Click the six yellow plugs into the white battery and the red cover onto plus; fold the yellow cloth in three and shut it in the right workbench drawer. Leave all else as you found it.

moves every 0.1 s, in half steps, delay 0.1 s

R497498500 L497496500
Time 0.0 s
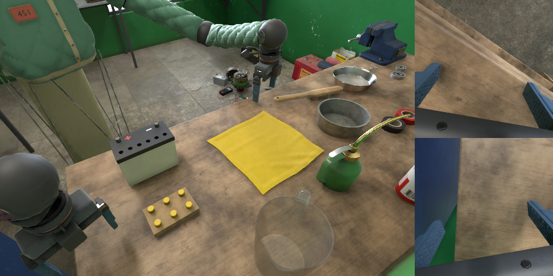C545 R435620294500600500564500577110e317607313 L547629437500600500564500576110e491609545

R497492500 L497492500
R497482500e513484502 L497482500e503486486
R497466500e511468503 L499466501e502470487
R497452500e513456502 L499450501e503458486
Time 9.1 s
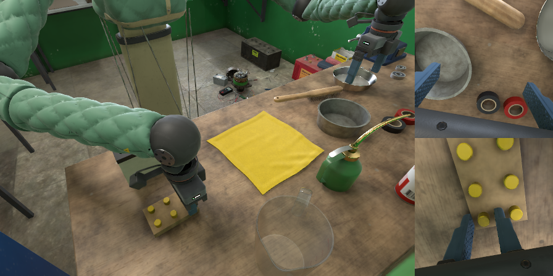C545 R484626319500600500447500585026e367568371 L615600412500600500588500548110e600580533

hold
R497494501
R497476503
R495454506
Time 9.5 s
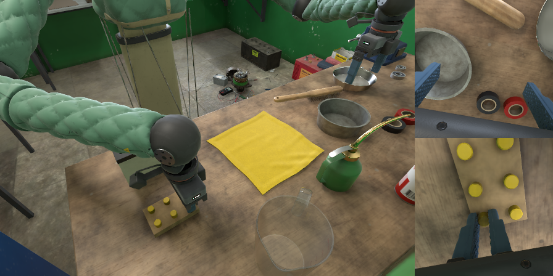C545 R484626319500600500447500585014e367568371 L615600412500600500588500548110e600580533

R487434525
R480422544
R474418556
R472420562
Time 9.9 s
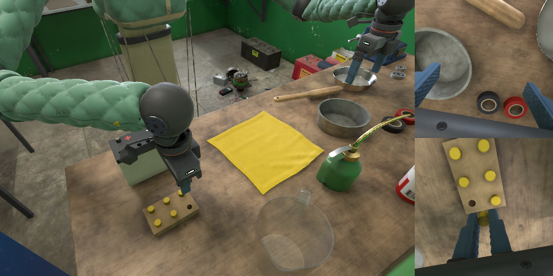C545 R481612326500600499447501585014e362564370 L615600412500600500588500548110e600580533

R472426566e476480495
R469430572
R467442577
R463456584
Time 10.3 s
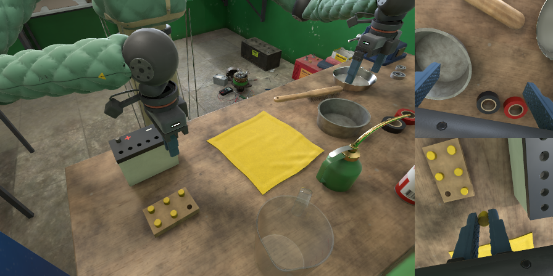C545 R475597340500600499447501585014e354560370 L615600412500600500587500548110e600580533

R460478587
R464498583
R474520556
R487534527
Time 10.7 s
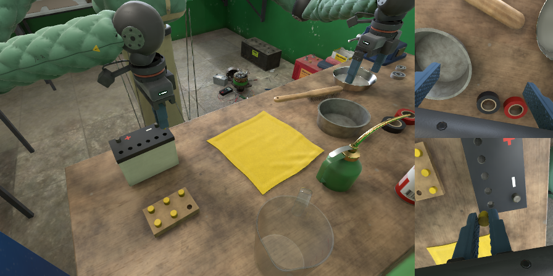C545 R468594358500600499447501585014e345560372 L615599412500600500587500548110e600580533

R497524507
R498510504
hold
hold
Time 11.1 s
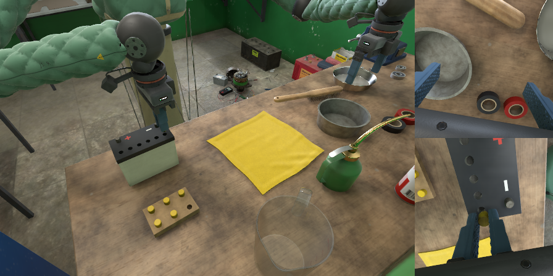C545 R467598359500600500447500585014e343562374 L615600411500600500588500548110e600580532

hold
hold
R497502497
R499506493
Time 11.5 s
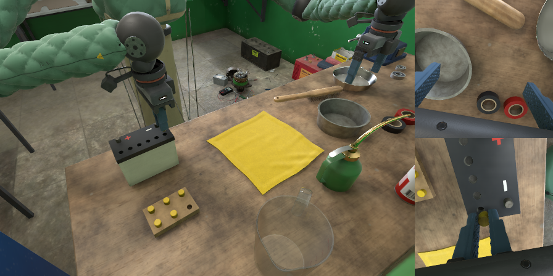C545 R467598359500600500447500585014e343562374 L615600412500600500588500548110e600580533

R500510496
R498510499
R497508501
R497508501
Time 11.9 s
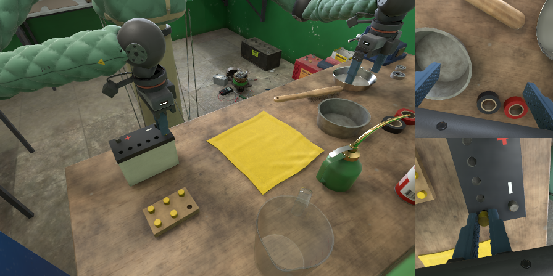C545 R468601358500600500447500585014e343563374 L615600411500600500588500548110e600580533

R497510501
R497514501
R497518501
R497520501
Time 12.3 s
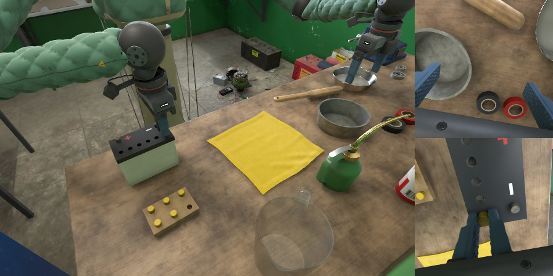C545 R468602358500600500447500585014e343563374 L615600412500600500587500548110e600580533

R497516501
hold
R497506501
R497500501
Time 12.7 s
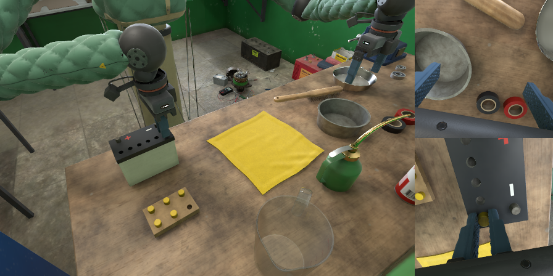C545 R468603358500600500447500585014e343564374 L615600412500600500587500548110e600580532

R497498501
hold
hold
hold
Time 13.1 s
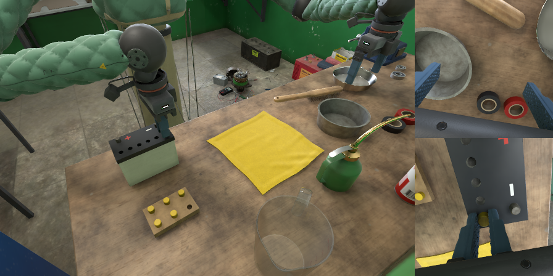C545 R468603358500600500447500585014e343564374 L615600411500600500588500548110e600580532

R497498501500500500514
R497498501500500500510
hold
hold
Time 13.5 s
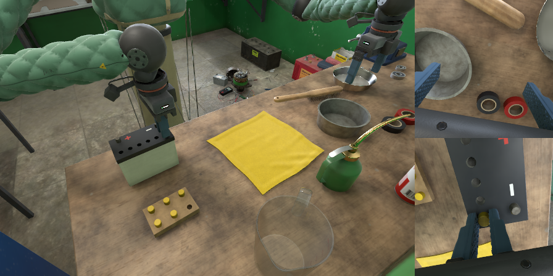C545 R468603358500600500447500585024e343564374 L615600412500600500588500548110e600580533

R497494501
R497476501
R501458494500500500504
R511460466
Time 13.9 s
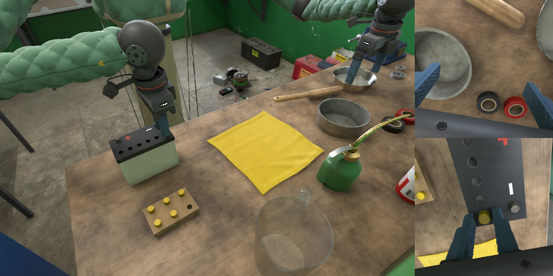C545 R468600358500600500447500585024e343563374 L615600411500600500588500548110e600580533

R524472434500502500500
R530496415
R530518410
R526546424
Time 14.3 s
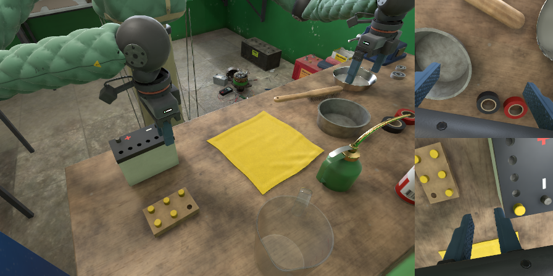C545 R473597343500600500448499585028e349560371 L615600411500600500587500548110e600580533

R520566437498502499500e543514498
R515576452
R509576460
R506566478
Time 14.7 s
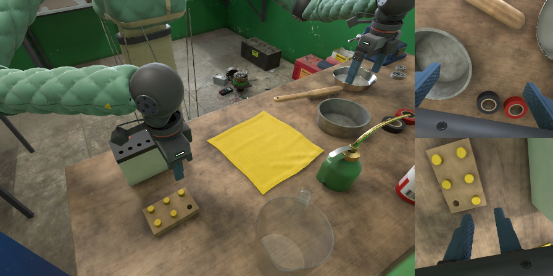C545 R478611330500600500449499586028e357563370 L615600411500600500588500548110e600580533

R502552492
R498528499
R496508498
hold
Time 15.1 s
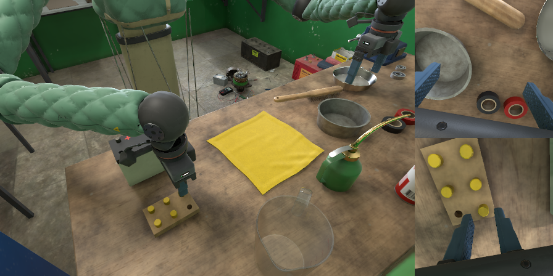C545 R478620328500600500448500586028e359567372 L615600412500600500588500548110e600580533

hold
R497510501
R497522501
R497528501
R497524501
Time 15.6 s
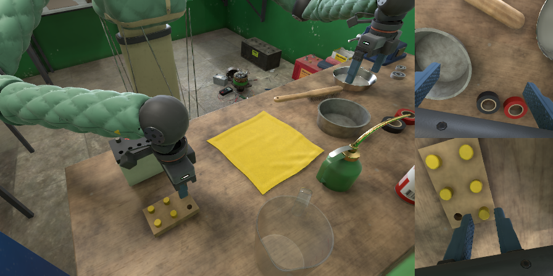C545 R478623328500600500448500586028e359568372 L615600412500600500588500548110e600580533

R499514502
hold
R497498501
R497498501501500498472
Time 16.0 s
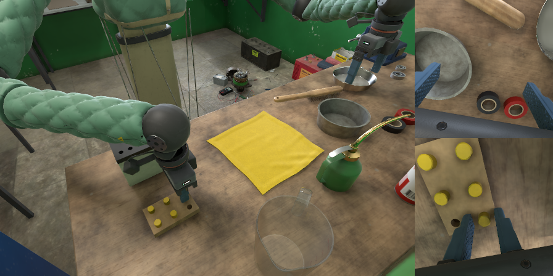C545 R478627328500600500448500586028e359569373 L615600411500600500588500548110e600580533

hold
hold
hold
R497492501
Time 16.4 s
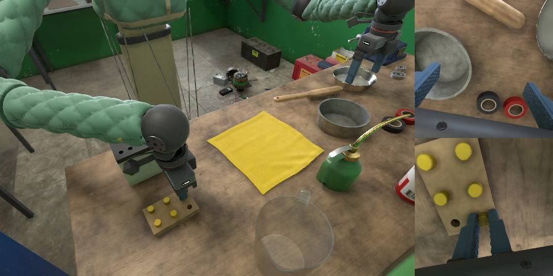C545 R478627328500600500448500586014e359569373 L615600412500600500588500548110e600580533

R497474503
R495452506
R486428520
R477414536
